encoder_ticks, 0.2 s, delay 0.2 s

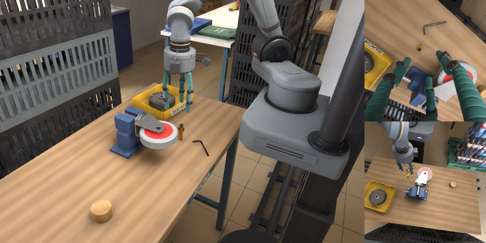R joints 46 -82 19 123 -12 45 -53, 409 65 174, 0 0 -100, -98 22 0, 70. Torso joints 871. Base. Camera -8 778 649, 41 -73 -55, -86 -50 2
2571,1110,2259,3443,1916,2559,1446,70,871,0,0,2048

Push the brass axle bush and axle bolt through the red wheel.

2656,1063,2391,3465,1966,2381,1460,50,872,0,0,2048
